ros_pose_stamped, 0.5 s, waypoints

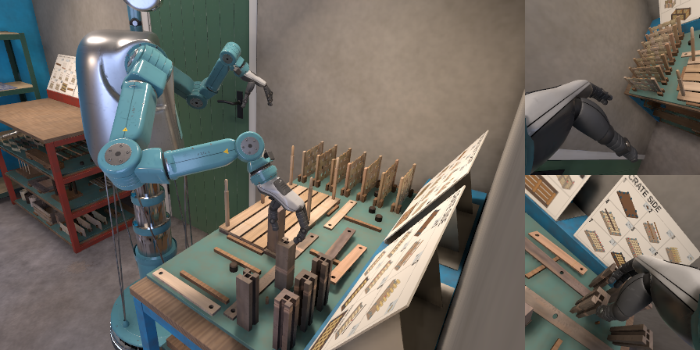R 275 -625 184, 1 1 -100, 51 -86 0, 50, tips 15 14 124, 21 79 126, 4 80 126. L 471 53 324, 0 0 -100, -100 1 0, 96, tips 15 12 123, 21 -106 124, 4 -106 125. Base. Camera -56 -1232 655, 36 83 -43, 92 -39 2
right_pose: {position: {x: 0.2752, y: -0.6248, z: 0.1844}, orientation: {x: -0.964, y: -0.267, z: -0.004, w: 0.002}}
right_gripper: {position: 0.0499}
right_thumb: {thumb_x: 0.0149, thumb_y: 0.0144, thumb_z: 0.1244}
right_index: {index_x: 0.0210, index_y: 0.0789, index_z: 0.1258}
right_middle: {middle_x: 0.0040, middle_y: 0.0797, middle_z: 0.1255}
left_pose: {position: {x: 0.4711, y: 0.0531, z: 0.3245}, orientation: {x: 0.702, y: -0.712, z: 0.001, w: 0.001}}
left_gripper: {position: 0.0960}
left_thumb: {thumb_x: 0.0152, thumb_y: 0.0120, thumb_z: 0.1231}
left_index: {index_x: 0.0212, index_y: -0.1057, index_z: 0.1242}
left_middle: {middle_x: 0.0041, middle_y: -0.1062, middle_z: 0.1253}
base: {forward: 0.0000, left: 0.0000, turn_left: 0.000}

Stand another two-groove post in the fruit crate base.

right_pose: {position: {x: 0.2738, y: -0.6281, z: 0.1576}, orientation: {x: -0.966, y: -0.259, z: 0.000, w: -0.002}}
right_gripper: {position: 0.0496}
right_thumb: {thumb_x: 0.0150, thumb_y: 0.0146, thumb_z: 0.1243}
right_index: {index_x: 0.0210, index_y: 0.0780, index_z: 0.1258}
right_middle: {middle_x: 0.0040, middle_y: 0.0782, middle_z: 0.1255}
left_pose: {position: {x: 0.4711, y: 0.0530, z: 0.3249}, orientation: {x: 0.702, y: -0.712, z: 0.001, w: 0.001}}
left_index: {index_x: 0.0212, index_y: -0.1056, index_z: 0.1242}
base: {forward: 0.0002, left: 0.0002, turn_left: 0.000}
